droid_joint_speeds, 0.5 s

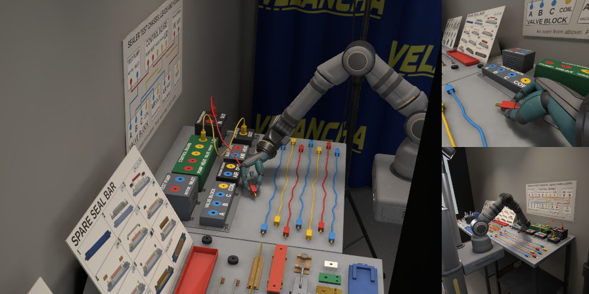R joints 12 45 8 102 -97 -43 99, 525 126 26, -21 64 -74, 95 31 1, 4, tips 13 28 104, 14 50 105, 5 38 53. Torso joints 575. Base. Camera 341 1757 969, 15 -88 -44, -98 -19 3

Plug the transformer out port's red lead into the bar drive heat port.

[-0.02, -0.44, -0.17, 0.23, -0.28, 0.17, -0.17, 1.00, 0.002, 0.008, -0.004, 0.001, -0.006, -0.002, 0.000, 0.000, 0.000, 0.000, 0.000, 0.000, 0.000]
